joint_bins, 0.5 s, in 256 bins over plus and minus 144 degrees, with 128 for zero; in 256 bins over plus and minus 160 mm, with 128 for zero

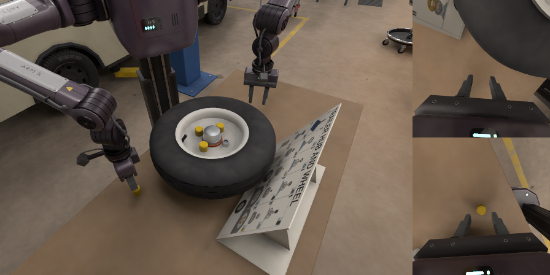R joints 96 54 -123 109 -62 -6 50, 417 -257 73, 0 0 -100, -100 -5 0, 48. L joints 114 66 -130 131 -70 -4 -69, 344 259 146, 0 -1 -100, -65 -76 0, 38. Torso joints 785. Base. Camera 899 -212 664, -64 29 -71, 45 89 -4

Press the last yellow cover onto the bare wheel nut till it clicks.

127 127 128 127 129 128 129 110 128 128 128 128 128 128 128 89 128 128 128 128
